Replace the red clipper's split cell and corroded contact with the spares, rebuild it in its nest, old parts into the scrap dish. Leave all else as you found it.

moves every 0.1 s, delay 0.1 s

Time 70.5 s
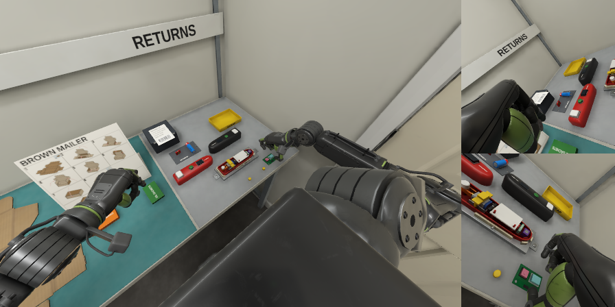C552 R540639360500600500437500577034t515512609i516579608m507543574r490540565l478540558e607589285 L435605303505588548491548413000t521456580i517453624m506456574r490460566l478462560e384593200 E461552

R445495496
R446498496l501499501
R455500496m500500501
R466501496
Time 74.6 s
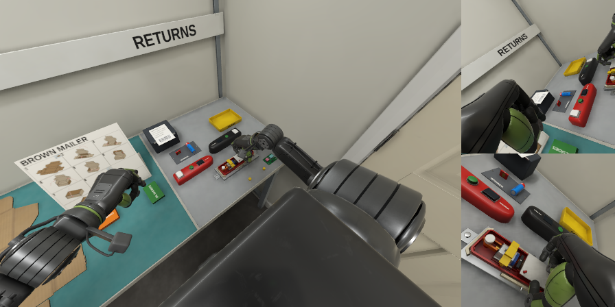C552 R511643358500600500436500577021t517521607i517571608m507543570r490540561l479540555e583615292 L436605303505588548491548413000t521456580i517453624m506456574r490460566l478462560e385593200 E461552

Rt500508497i501491497m500500497r500500497l500500498
hold
R501499499m500500497r500501497l500500498
hold
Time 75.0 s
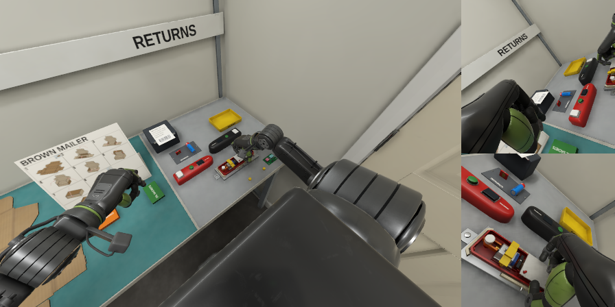C552 R511643358500600500436500577021t517521607i517571608m507543567r490540559l479540553e583615292 L436605303505588548491548413000t521456580i517453624m506456574r490460566l478462560e385593200 E461552

R500498499
R500496499m500501498r500501499l500501499
R500493499
R500491499
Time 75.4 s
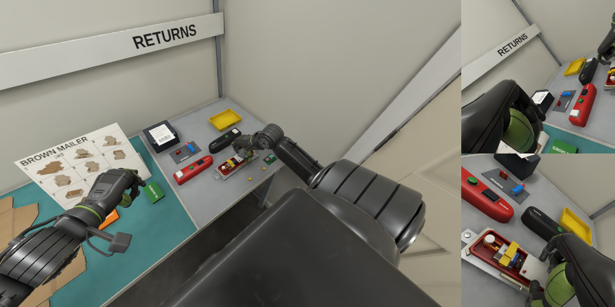C552 R511642357500600500436500577022t517521607i517571608m507544564r490541557l478541552e583614292 L436605303505588548491548413000t521456580i517453624m506456574r490460566l478462560e385593200 E461552

R500489498m500501499r499501499l500501499
R500490499
hold
R500498499
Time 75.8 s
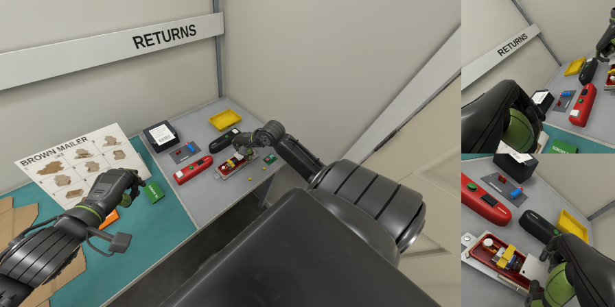C552 R511638357500600500436500577022t517521607i517571608m507545563r490542556l478542551e583614293 L436605303505588548491548413000t521456580i517453624m506456574r490460566l478462560e385593200 E461552

hold
hold
R500486499
R501474502
R508472513e500492516
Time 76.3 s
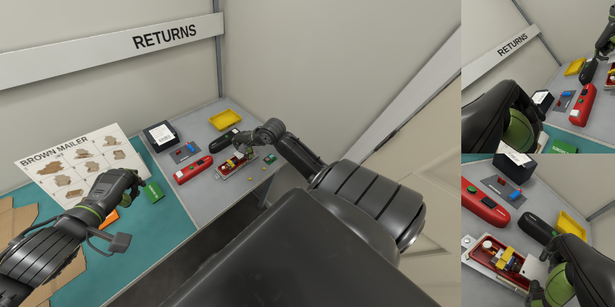C552 R511633358500600500436500577022t517521607i517571608m507545563r489542556l478542551e583612296 L436605303505588548491548413000t521456580i517453624m506456574r490460566l478462560e385593200 E461552

R516479525e502490517
R524488537e504488517
R529495546
R530498549
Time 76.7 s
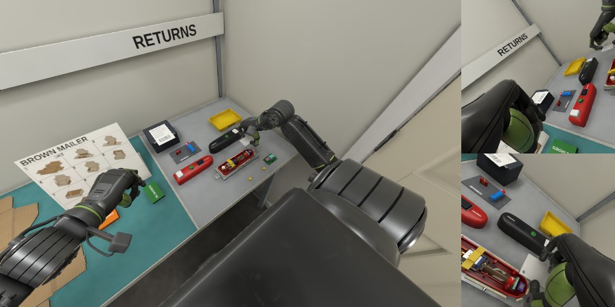C552 R519628370500600499436501577022t517521607i517571608m507545563r489542556l478542551e584609302 L436605303505588548491548413000t521456580i517453624m506456574r490460566l478462560e385593200 E461552

R530499548
R527503543
R522507536
R514516522
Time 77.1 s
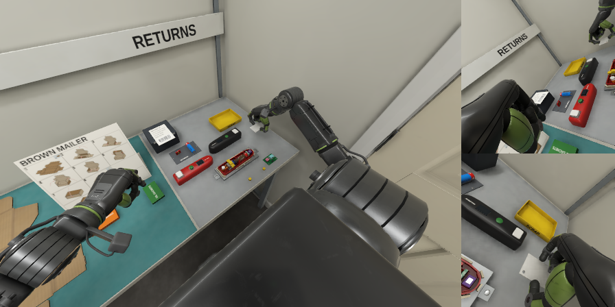C552 R531629390500600499436501577022t517521607i517571608m507545563r489542556l478542551e584603310 L435605303505588548491548413000t521456580i517453624m506456574r490460566l478462560e385593200 E461552

R507525510
R503533503
R501534500
R499528498501501500500
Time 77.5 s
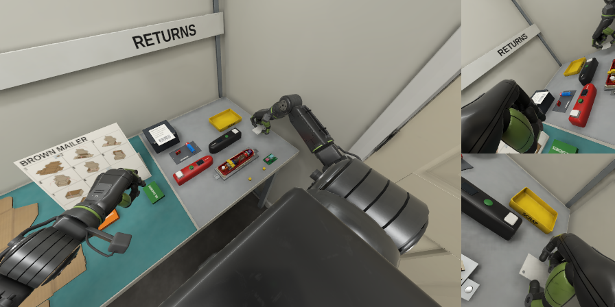C552 R534640395500600499436501577022t517521607i517571608m507545563r489542556l478542551e582604311 L436605303505588548491548413000t521456580i517453624m506456574r490460566l478462560e385593200 E461552

R499520498
R500515498501500500500
R500512499
R500507499
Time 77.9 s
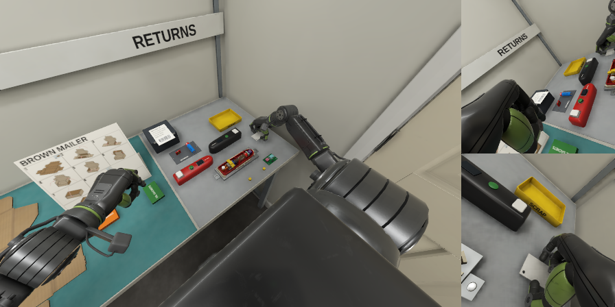C552 R534650395500600500436500577022t517521607i517571608m507545563r489542556l478542551e580607308 L436605303505588548491548413000t521456580i517453624m506456574r490460566l478462560e385593200 E461552

hold
hold
hold
R500499499500500500500
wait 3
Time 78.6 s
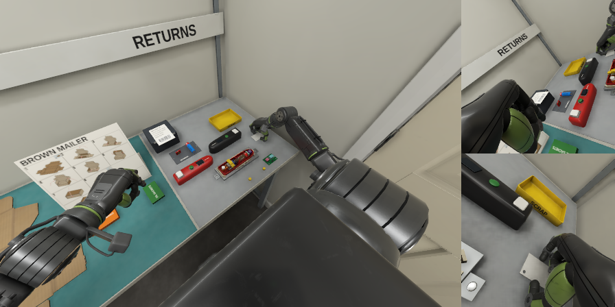C552 R534650395500600501436499577022t517521607i517571608m507545563r490542556l478542551e580608308 L436605303505588548491548413000t521456580i517453624m506456574r490460566l478462560e385593200 E461552

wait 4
Rt500506498i501494498r500501500
R500500499t500502500i500498500r500501500
R500501499t500499500i500501500r500499500
Rt499496500i499504500r500499500
Rt498494501i499507500m500500501
Rt498493501i499508500m500499505r500499502l500499501
R500500498i499507500m500498507r500499506l501498505
Rt499494501i500502500m500498508r500499505l501498504
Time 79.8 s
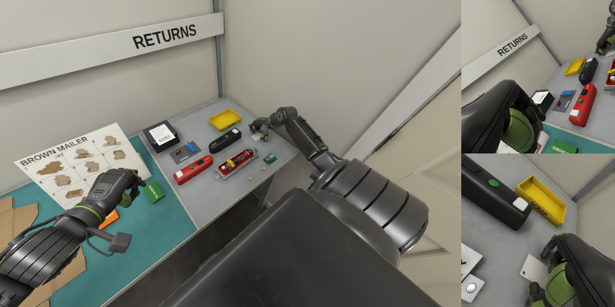C552 R534650395500600501436499577029t515518607i516578608m507544566r490541557l478541551e580608308 L436605303505588548491548413000t521456580i517453624m506456574r490460566l478462560e385593200 E461552

R501498498t500494501m500500506l501499506
R501486498i500498500m500500504r500500502
R501470498500500500500r500500502l500499504
R499454498t501502499m500500501r500500502l500500502
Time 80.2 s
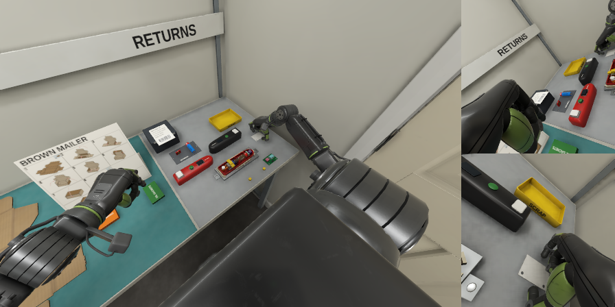C552 R534645395500600500437500577034t515512608i516578608m507543573r490540563l478539558e581606309 L436605303505588548491548413000t521456580i517453624m506456574r490460566l478462560e385593200 E461552

R496449494t501504499r500500502
R489458481r500500502
R481474467m500500501r500500502
R474488455
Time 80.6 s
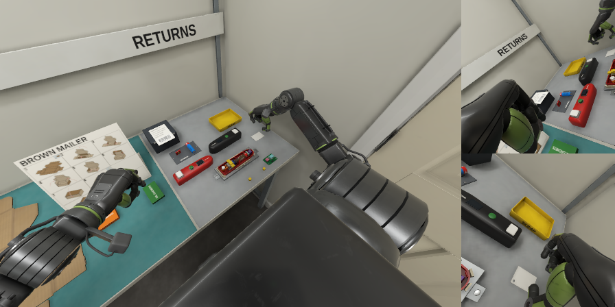C552 R531629390500600501437500577030t516515607i516578608m507543574r490540565l478539559e584602310 L436605303505588548491548413000t521456580i517453624m506456574r490460566l478462560e385593200 E461552

R469496449
R467499447
R469501449e494515484
R474509458e493516483
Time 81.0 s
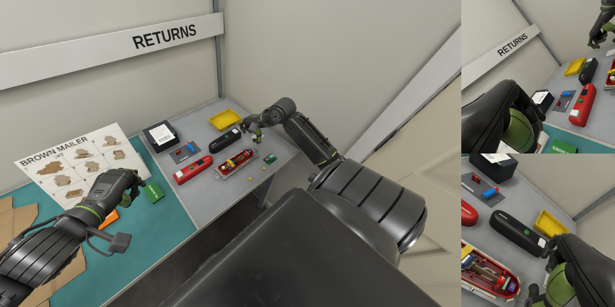C552 R518627369500600501437499577030t516516607i516578608m507543575r490540566l478539559e585607303 L435605303505588548491548413000t521456580i517453624m506456574r490460566l478462560e385593200 E461552

R481518469
R491523483
R498523494
R500514499
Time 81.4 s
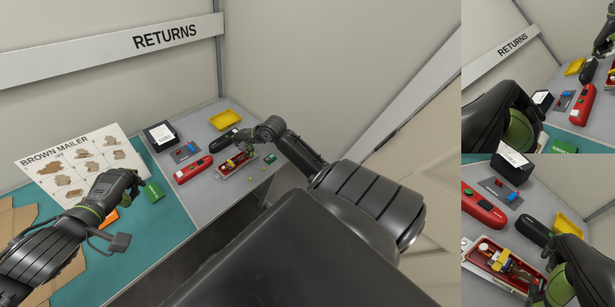C552 R511635358500600501437499577030t516516607i516578608m507543575r490540566l478539559e583612296 L436605303505588548491548413000t521456580i517453624m506456574r490460566l478462560e385593200 E461552

hold
hold
R500500499t500501500i500499500
R500506499t501511499i501488500
R500512499
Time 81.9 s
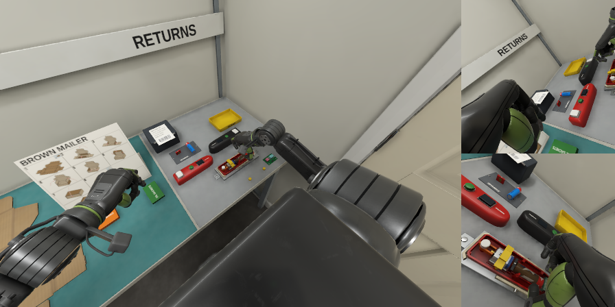C552 R511638358500600501437499577030t516516607i516578608m507543575r490540566l478539559e583613294 L436605303505588548491548413000t521456580i517453624m506456574r490460566l478462560e385593200 E461552

R500513499i500495500
R500511499t500501499i500500499m500500499
R500510499t500497500i500498500m499500500
R500508499i500498500
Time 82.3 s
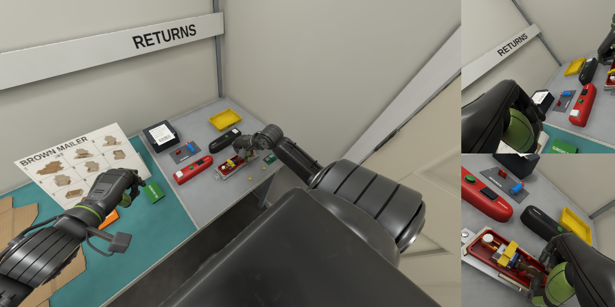C552 R511644358500600500436500577015t517526606i517569608m507543574r490540566l478539559e583614292 L436605303505588548491548413000t521456580i517453624m506456574r490460566l478462560e385593200 E461552

R500504499t500499500i501494499m500500499r500500499l501500499
R501502498499500499500t500505499i501492498m501500497r500500497l501500497
Rt500506498i501491497
Rt501506498i501494498m500500497r500500497
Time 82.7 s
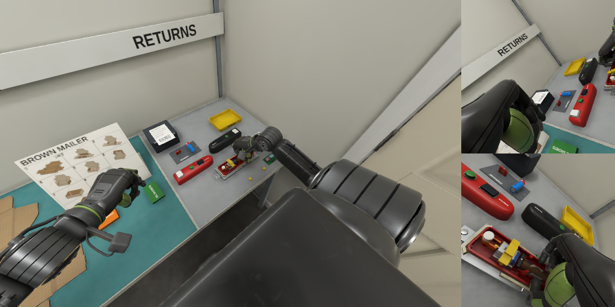C552 R511645358500600500437500577014t517524606i518564606m506543573r490540565l479539558e583615291 L436605304505588548491548413000t521456580i517453624m506456574r490460566l478462560e385593201 E461552

Rt501505499i501495499m500500497r500500497l501500498
Ri500497501m500500497l501500498
Rt500500501i500499502m500500497r500500497l500500498
R500499499m500500497r500501497l500500498
